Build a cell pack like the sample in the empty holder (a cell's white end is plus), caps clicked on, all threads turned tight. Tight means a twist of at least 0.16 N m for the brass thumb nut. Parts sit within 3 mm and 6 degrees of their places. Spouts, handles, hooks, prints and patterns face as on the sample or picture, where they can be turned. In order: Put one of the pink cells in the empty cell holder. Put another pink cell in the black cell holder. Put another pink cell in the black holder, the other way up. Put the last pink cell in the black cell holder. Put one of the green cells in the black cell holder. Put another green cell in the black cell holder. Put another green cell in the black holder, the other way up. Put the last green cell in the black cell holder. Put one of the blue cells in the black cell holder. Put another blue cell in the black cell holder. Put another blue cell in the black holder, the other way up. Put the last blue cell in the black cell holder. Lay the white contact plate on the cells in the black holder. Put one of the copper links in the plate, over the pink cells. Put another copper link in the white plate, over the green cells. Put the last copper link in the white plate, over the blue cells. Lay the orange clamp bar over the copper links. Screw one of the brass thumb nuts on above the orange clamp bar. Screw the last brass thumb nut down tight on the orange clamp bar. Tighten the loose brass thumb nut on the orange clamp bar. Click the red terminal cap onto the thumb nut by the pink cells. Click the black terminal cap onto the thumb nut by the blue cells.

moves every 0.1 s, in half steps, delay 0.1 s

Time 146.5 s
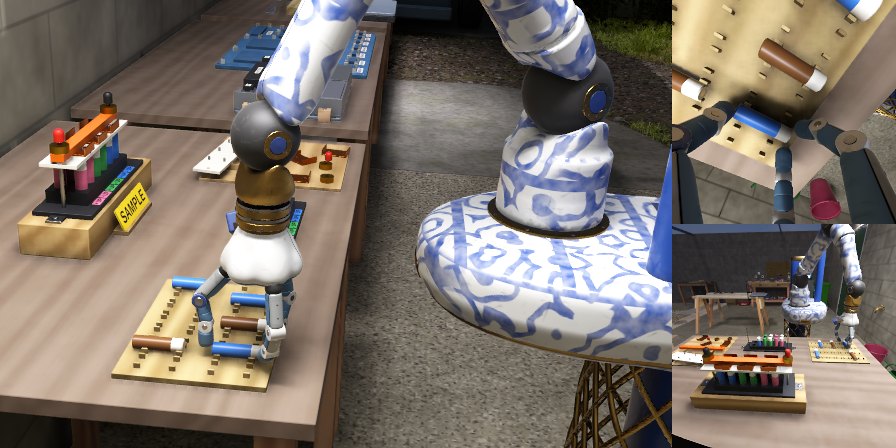C523 R486632469500600500600500490053t500439647i518510647m482510647e528502490

R523500497501500502500
R500496500501500514500
R478492502503500529500
R483496501503500536500
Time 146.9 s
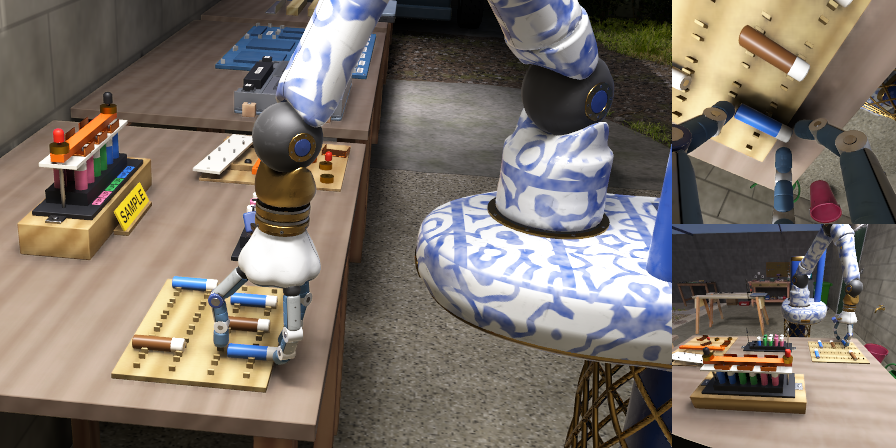C523 R488631469492600501599508491053t500438647i518510647m482510647e532500486

R497502500505500537500
R504506499505500537500
R506508498503500536500
R503506497502498532500
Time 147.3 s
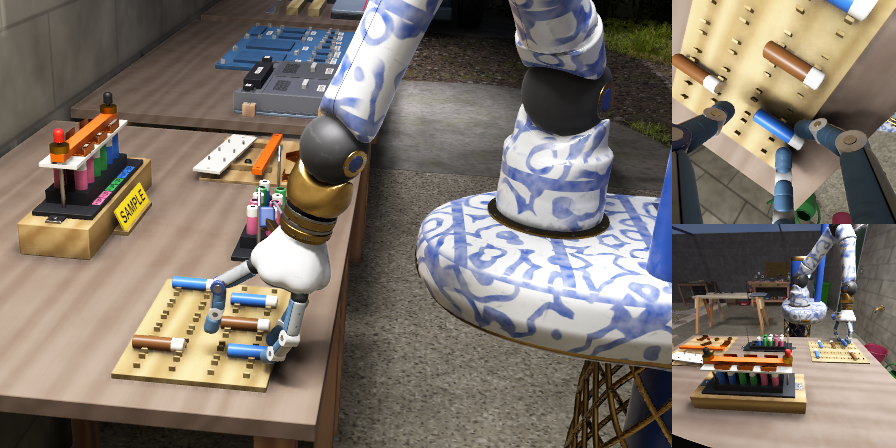C523 R486632469470595503595530491053t500438647i518510647m482510647e542500476

R502504499503498526500
R500502500
hold
hold
